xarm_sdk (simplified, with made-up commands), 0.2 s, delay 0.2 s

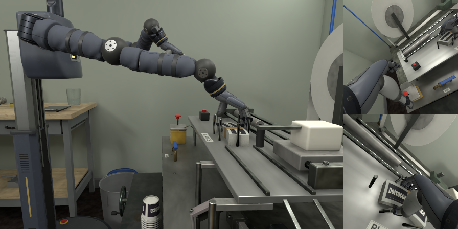R 772 -386 401, 0 0 -100, 100 4 0, 56, tips 15 10 125, 21 80 125, 4 81 126, -13 81 122, -27 80 109. L 594 -64 596, 0 0 -100, -100 0 0, 96, tips 15 12 123, 21 -106 124, 4 -106 125, -13 -107 122, -28 -104 102. Camera 531 -1147 588, 5 98 -18, 100 -5 0
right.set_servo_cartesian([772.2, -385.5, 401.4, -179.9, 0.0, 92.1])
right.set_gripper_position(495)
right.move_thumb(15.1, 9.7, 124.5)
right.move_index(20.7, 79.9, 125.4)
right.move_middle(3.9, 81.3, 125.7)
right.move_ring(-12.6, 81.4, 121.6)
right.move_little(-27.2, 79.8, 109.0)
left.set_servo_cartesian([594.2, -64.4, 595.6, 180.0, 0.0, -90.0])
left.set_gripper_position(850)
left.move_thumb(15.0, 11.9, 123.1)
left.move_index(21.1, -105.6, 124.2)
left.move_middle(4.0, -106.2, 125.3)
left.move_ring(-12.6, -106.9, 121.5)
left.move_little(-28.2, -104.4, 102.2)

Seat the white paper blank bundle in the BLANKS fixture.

right.set_servo_cartesian([772.4, -385.8, 404.0, -179.9, 0.0, 91.6])
right.set_gripper_position(336)
right.move_thumb(16.0, 41.6, 118.5)
right.move_index(20.7, 63.1, 122.4)
right.move_middle(4.7, 69.9, 123.5)
right.move_ring(-12.5, 77.2, 121.7)
right.move_little(-26.7, 76.3, 108.9)
left.set_servo_cartesian([594.3, -64.5, 595.5, 180.0, 0.0, -90.0])
